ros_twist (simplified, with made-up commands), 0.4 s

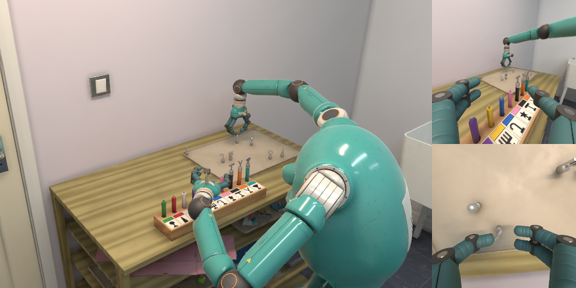R 517 -595 69, 1 0 -100, 57 82 1, 29, tips 0 -23 129, 12 23 131, -12 23 130. L 431 6 184, 18 -98 -5, -98 -18 -7, 80, tips 0 49 145, 12 -48 147, -12 -48 147. Base. Camera -15 1279 977, 29 -85 -45, -94 -34 3

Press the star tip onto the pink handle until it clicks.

right_twist: {linear: {x: 0.013, y: -0.050, z: -0.030}, angular: {x: 0.02, y: 0.04, z: -0.24}}
right_gripper: {position: 0.029}
right_thumb: {thumb_x: 0.000, thumb_y: 0.000, thumb_z: 0.000}
right_index: {index_x: 0.000, index_y: 0.000, index_z: 0.000}
right_middle: {middle_x: 0.000, middle_y: 0.000, middle_z: 0.000}
left_twist: {linear: {x: 0.000, y: 0.000, z: 0.000}, angular: {x: 0.00, y: 0.00, z: 0.00}}
left_gripper: {position: 0.080}
left_thumb: {thumb_x: 0.000, thumb_y: 0.000, thumb_z: 0.000}
left_index: {index_x: 0.000, index_y: 0.000, index_z: 0.000}
left_middle: {middle_x: 0.000, middle_y: 0.000, middle_z: 0.000}
cmd_vel: {linear: {x: 0.000, y: 0.000}, angular: {z: 0.000}}
